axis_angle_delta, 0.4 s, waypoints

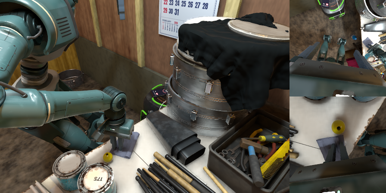R 275 -372 15, -5 1 -100, -90 42 5, 14. L 352 -1 387, 0 0 -100, 0 -100 0, 110. Camera 303 -801 516, 14 81 -57, 98 -19 -2

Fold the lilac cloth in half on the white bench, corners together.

right position: 0.4 -0.1 0.0; rotation: 0.09 -0.98 -0.19 0.1; gripper: 0.7
